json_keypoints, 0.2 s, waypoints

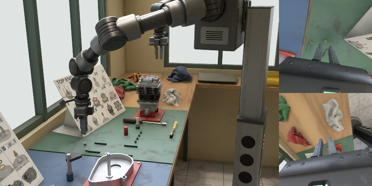R 491 -310 1083, 0 0 -100, -100 -7 0, 18. L 536 450 879, 0 0 -100, 34 -94 0, 21. Base. Camera -261 1545 1435, 41 -87 -28, -90 -43 -1
{"right": {"points": [491.5, -309.1, 1202.9, 509.8, -308.2, 1082.8, 472.3, -310.8, 1083.0]}, "left": {"points": [536.4, 449.5, 998.8, 543.4, 430.3, 878.8, 529.5, 469.2, 878.9]}, "base": [0.0, 0.0, 0.000]}

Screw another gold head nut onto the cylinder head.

{"right": {"points": [490.9, -309.9, 1203.2, 509.6, -307.9, 1083.2, 472.2, -311.1, 1083.2]}, "left": {"points": [535.8, 449.0, 981.6, 544.1, 430.4, 861.6, 527.5, 468.1, 861.7]}, "base": [0.0, 0.0, 0.001]}
